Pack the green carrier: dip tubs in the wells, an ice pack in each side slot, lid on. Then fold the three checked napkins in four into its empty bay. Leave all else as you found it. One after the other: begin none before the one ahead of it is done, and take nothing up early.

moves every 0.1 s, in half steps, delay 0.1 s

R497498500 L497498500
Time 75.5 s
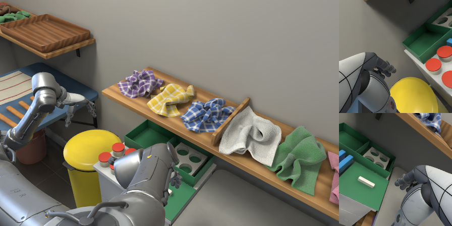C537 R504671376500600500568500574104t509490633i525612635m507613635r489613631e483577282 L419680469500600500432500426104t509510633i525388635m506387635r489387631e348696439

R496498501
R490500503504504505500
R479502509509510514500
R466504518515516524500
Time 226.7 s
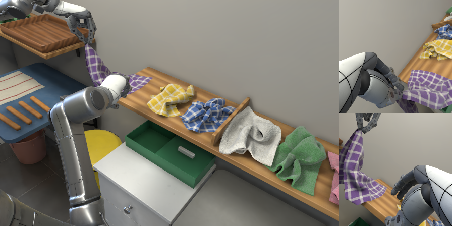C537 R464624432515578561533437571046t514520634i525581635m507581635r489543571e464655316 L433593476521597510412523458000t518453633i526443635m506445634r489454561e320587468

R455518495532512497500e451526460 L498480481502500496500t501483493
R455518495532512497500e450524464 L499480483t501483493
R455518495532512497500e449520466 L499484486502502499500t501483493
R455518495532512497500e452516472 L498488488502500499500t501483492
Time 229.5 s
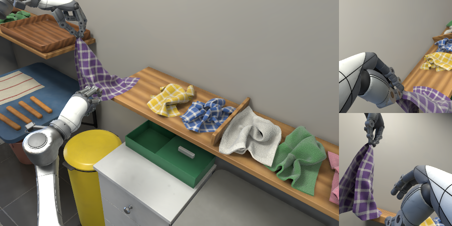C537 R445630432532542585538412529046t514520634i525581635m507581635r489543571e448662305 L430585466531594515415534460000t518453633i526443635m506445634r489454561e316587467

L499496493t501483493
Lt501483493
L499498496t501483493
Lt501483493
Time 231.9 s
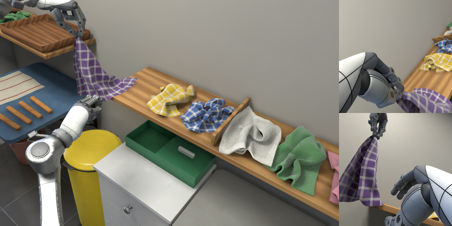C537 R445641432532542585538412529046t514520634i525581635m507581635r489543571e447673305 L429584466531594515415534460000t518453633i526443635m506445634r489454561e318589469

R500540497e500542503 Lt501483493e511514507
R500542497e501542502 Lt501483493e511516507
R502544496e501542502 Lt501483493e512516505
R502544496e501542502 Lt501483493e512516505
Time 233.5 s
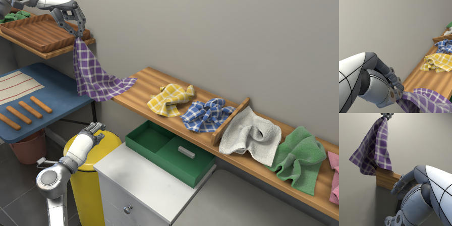C537 R445667432532542585538412529046t514520634i525581635m507581635r489543571e447700305 L430584466531594515415534460000t518453633i526443635m506445634r489454561e325598471

Lt501483493
Lt501483493
Lt501483493
R499498498 Lt501483493
R499496498503500497500 Lt501483493
R498496501509500492500 Lt501483493
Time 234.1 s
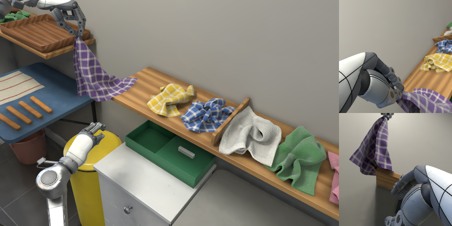C537 R445667433532540586537411528046t514520634i525581635m507581635r489543571e448700305 L429584466531594515415534460000t518453633i526443635m506445634r489454561e325598471

R497492505517500486500 Lt501483492
R495490509523500481500 Lt501483492
R495490512526500478500 Lt501483493
R495490512526500478500 Lt501483493
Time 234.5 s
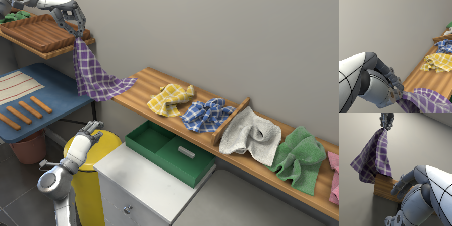C537 R444665435537523590526404514046t514520634i525581635m507581635r489543571e455697309 L430584466531594515415534460000t518453633i526443635m506445634r489454561e325598471

R495490512528498480500 Lt501483493
R493488511528498480500 Lt501483493
R495488512526500478500 Lt501483493
R495490512526500478500 Lt501483493
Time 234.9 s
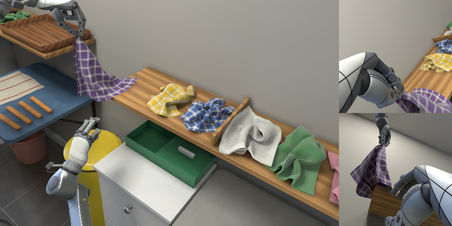C537 R443662438538499592511401495046t514520634i525581635m507581635r489543571e463693317 L430584466531594515415534460000t518453633i526443635m506445634r489454561e325598472

R496490514526498478500 Lt501483492
R497488513525498480500 Lt501483492
R497488513525500480500 Lt501483493
R497488513526500478500 Lt501483493
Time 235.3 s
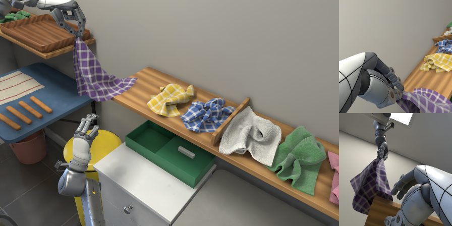C537 R442659441536476590495403476046t514520634i525581635m507581635r489543571e468688326 L430584466531594515415534460000t518453633i526443635m506445634r489454561e325598471

R497484518528500480500 Lt501483493
R499478524529500484500 Lt501483493
R500472528528500487500 Lt501483493
R500470531530500489500 Lt501483493
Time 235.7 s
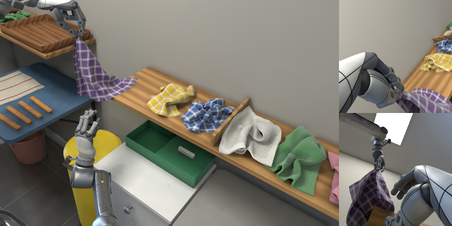C537 R442654446531453583483412456046t514520634i525581635m507581635r489543571e468682340 L430584466531594515415534460000t518453633i526443635m506445634r489454561e325598471

R500470528528500490500 Lt501483492
R502474524524502491500 Lt501483492
R501482514516502495500 Lt501483493
R501488507510500497500 Lt501483493
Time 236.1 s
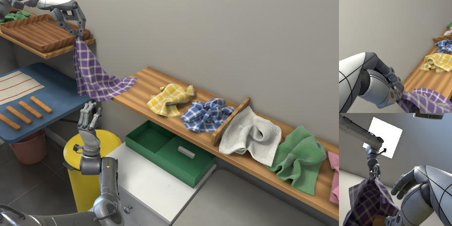C537 R442648451528437573477422441046t514520634i525581635m507581635r489543571e464675353 L430584466531594515415534460000t518453633i526443635m506445634r489454561e325598471

Lt501483493
Lt501483493
Lt501483493
Lt501483493
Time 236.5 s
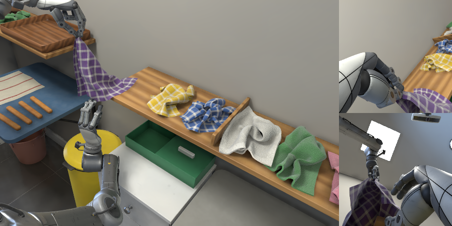C537 R442648452527436572477423440046t514520634i525581635m507581635r489543571e463675354 L430584466531594515415534460000t518453633i526443635m506445634r489454561e325598471

R499496498t500498500i500502500m500502500 Lt501483492
R498494501502500499500 Lt501483492
R495492504504498499500 Lt501483493
R494490508509496498500 Lt501483493
R489486512512494496500 Lt501483493
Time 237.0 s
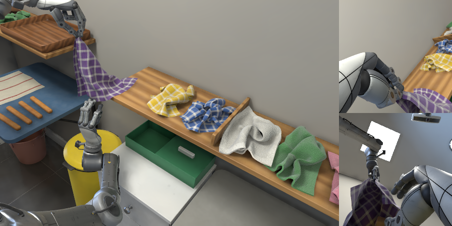C537 R441647453526434571477425438049t513518634i525583635m507583635r489543571e462673357 L430584466531594515415534460000t518453633i526443635m506445634r489454561e325598471

R487482516513494494500 Lt501483493
R489480514513494497500e473460553 Lt501483493
R490478510512494498500e480460545 Lt501483493
R492476506509496498500e488468533 Lt501483492
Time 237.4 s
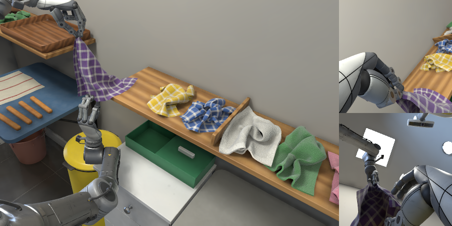C537 R439643456521427565478432430049t513518634i525583635m507583635r489543571e458665366 L429584466531594515415534460000t518453633i526443635m506445634r489454561e325598471

R496472501e500480518 Lt501483492
R499470498502500499500 Lt501483493
R500472497 Lt501483493
R499478496 Lt501483493
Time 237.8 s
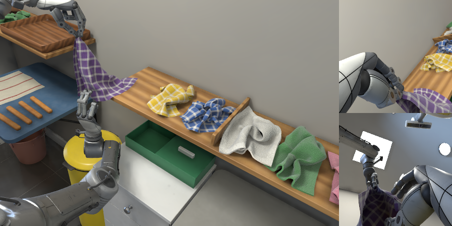C537 R438638457519425563478434428049t513518634i525583635m507583635r489543571e460663368 L430584466531594515415534460000t518453633i526443635m506445634r489454561e325598472

R499484496e509488508 Lt501483493
R500488497e506486511 Lt501483493
Lt501483493
Lt501483492
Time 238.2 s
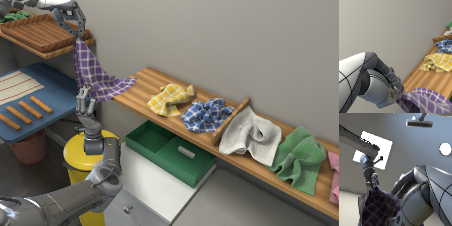C537 R438635457519425563478434428049t513518634i525583635m507583635r489543571e462661369 L430584466531594515415534460000t518453633i526443635m506445634r489454561e325598471

Lt501483492
Lt501483493
R501498494t500502500i500499500m500498500 Lt501483493
R501500494t501506500i500495500m500495500 Lt501483493
R501502494t501509500i500492500m500492500e495494507 Lt501483493
R499504493t502510500i500490500m500490500e496492508 Lt501483493
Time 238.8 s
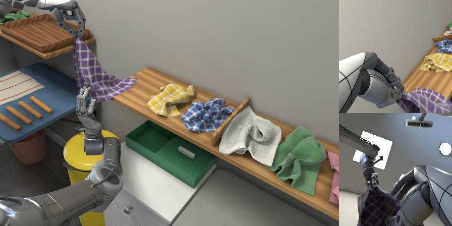C537 R438636457519425563478434428039t514523634i525578635m507578635r489543571e462661369 L430584466531594515415534460000t518453633i526443635m506445634r489454561e325598471

R501504492t502510500i500489500m500490500e497494505 Lt501483493
R501506492t501509500i500489500m500489500e495500504 Lt501483492
R501508492t501509500i500496500m500495500 Lt501483492
R501508492t500502500i500496500m500495500 Lt501483493
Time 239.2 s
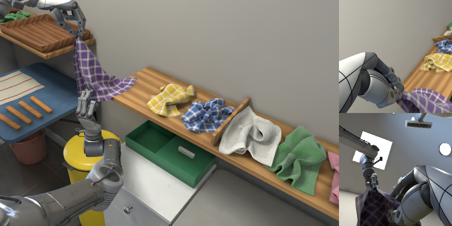C537 R438638456519425563478434428015t516535634i525566635m507566635r489543571e462660369 L430584466531594515415534460000t518453633i526443635m506445634r489454561e325598471

R501508492t500502500i500497500 Lt501483493
R501508492t500502499i500498499m500498499 Lt501483493
R501508492t501512497i499495498m500495498r500500498 Lt501483493
R500508490t502519494i499492497m499492496r500500497 Lt501483493
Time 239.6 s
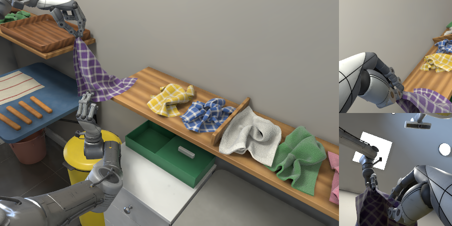C537 R438640455519425563478434428006t517540633i525563634m507562634r489543570e462661368 L430584466531594515415534460000t518453633i526443635m506445634r489454561e325598471

R498508491t501517494i499492498m499492497r500500497 Lt501483493
R499506493t500511495i499494498r500500497 Lt501483492
R499504493t500510496r500500497 Lt501484493
R501502494t500508497i499494498r500500497 Lt501484493
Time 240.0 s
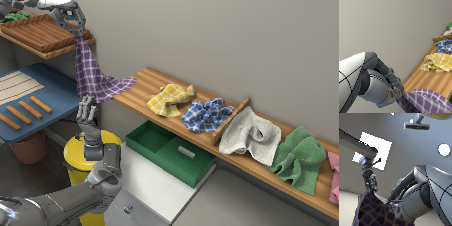C537 R438642454519425563478434428000t518547631i525560634m506557633r489543566e461662368 L430584466531594515415534460000t518452633i526444635m506445634r489454561e325598471

R501502494t500506498i499495499m500498500r500501497 Lt501484493
Rt499504499i499496499m500499500r500501497 Lt501484493
Rt499502500i499497500r500501497 Lt501484493
Rt499500501i500498500m501500501r500501498 Lt501484493
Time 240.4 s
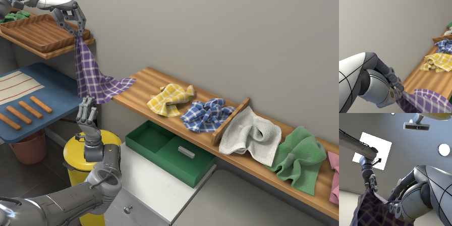C537 R438642454519425563478434428000t518546632i525560635m506558633r489545562e461662368 L430584466531594515415534460000t518452633i526444635m506445634r489454561e325598471

Rt499498501i500499500m501501501r500502499 Lt501484493
Rt499498501r500501501 Lt501484493
Rr500499503 Lt501484493
Rt499498500r500499504 Lt501484493
Rr500499504 Lt501484493
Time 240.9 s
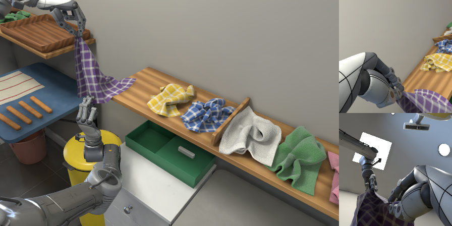C537 R438642454519425563478434428000t517543634i525559635m507559634r489545563e461662367 L430584466531594515415534460000t518452633i526444635m506445634r489454561e325598471

Rr500499503 Lt501484493
Rt500499501m500500501r500499503 Lt501484493
Rt500502500i500499500m500499500 Lt501484493
Rt501510497i499495499m499496498r500501500 Lt501484493
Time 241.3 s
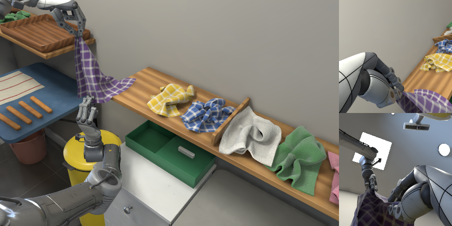C537 R438642454519425563478434428000t517543634i525559635m507558635r489544568e461662367 L430584466531594515415534460000t518452633i526444635m506445634r489454561e325598471

Rt502517493i499492497m499492496r500501497 Lt501484493
Rt502518493i498491497m499492496 Lt501484493
Rt501517493r500500497 Lt501484493
Rt501516493r500501497 Lt501484493
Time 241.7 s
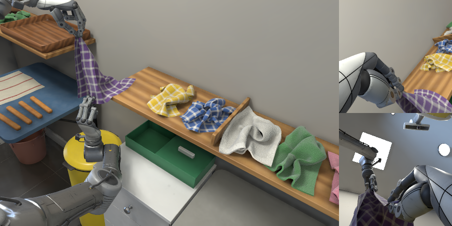C537 R438642454519425563478434428000t518546633i525559635m506555633r489545565e461662368 L430584466531594515415534460000t518452633i526444635m506445634r489454561e325598471

Rt501516493i498490496m500494497 Lt501484493
Rt501517493r500501497 Lt501484493
Rt501516493 Lt501484493
Rt501517493r500501498 Lt501484493
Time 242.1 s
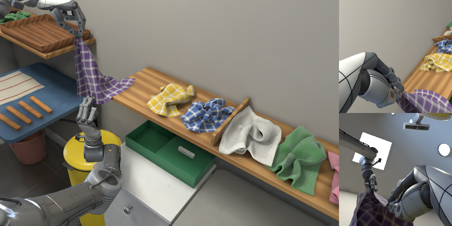C537 R438642454519425563478434428000t518546633i525559635m506555633r489546561e461662368 L430584466531594515415534460000t518452633i526444635m506445634r489454561e325598471

Rt501517493 Lt501484493
Rt501517493 Lt501484493 B497500500
Rt501517493 Lt501484493 B486500500
Rt501517493 Lt501484493 B471500500
Rt501517493 Lt501484493 B460500500
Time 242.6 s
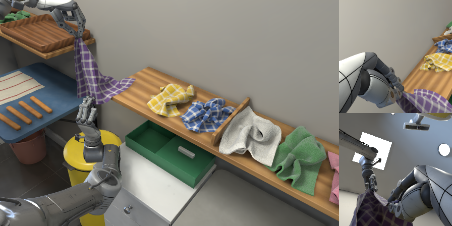C537 R436643452519425564478434428000t518546633i525559635m506555633r489547560e457662363 L428585465530594514415533460000t518452633i526444635m506445634r489454561e321598467

Rt501517493 Lt501484493 B459500501
Rt501517493 Lt501484493 B468500501
Rt501517493 Lt501484493 B484500500
Rt501517493 Lt501484493
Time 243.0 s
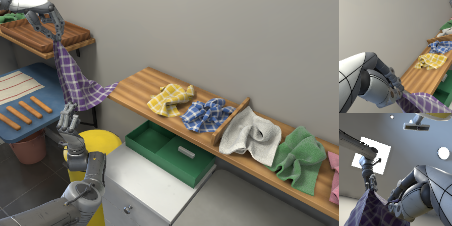C537 R423641438518424563478434428000t518546633i525559635m506555633r489547560e448662354 L415583450531594515415535460000t518452633i526444635m506445634r489454561e312599457

Rt501517493 Lt501484493
Rt501517493 Lt501484493
Rt501517493 Lt501484493
Rt501517493 Lt501484493
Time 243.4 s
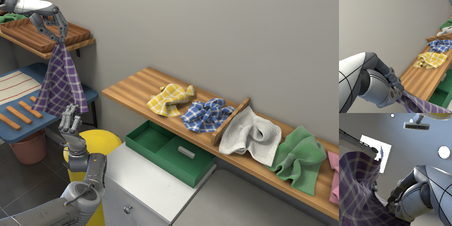C537 R426643441519425563478434428000t518546633i525559635m506555633r489547560e449662354 L418585453530594514415534459000t518452633i526444635m506445634r489454561e312598458

Rt501517493 Lt501484493
Rt501517493 Lt501484493
Rt501517493m500493497 Lt501484493
Rt501517493 Lt501484493
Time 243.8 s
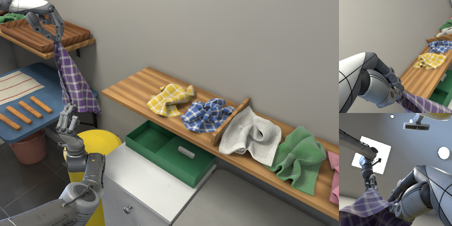C537 R425642440519425563478434428000t518546633i525559635m506555633r489547560e448662354 L417584452531594515415534460000t518452633i526444635m506445634r489454561e312598458

Rt501517493 Lt501484493
Rt501517493i498489496 Lt501484493
Rt501517493 Lt501484493
Rt501517493 Lt501484493
